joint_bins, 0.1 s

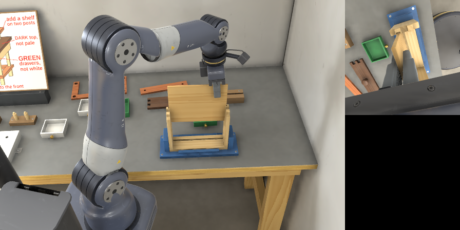R joints 31 23 82 -3 72 -134, 436 -236 239, 2 -7 -100, -97 -25 0, 5. Torso joints 476. Base. Camera -421 -369 984, 68 23 -69, 25 -97 -6

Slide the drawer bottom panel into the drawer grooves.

128 133 134 128 117 129 0 128 128 128 128
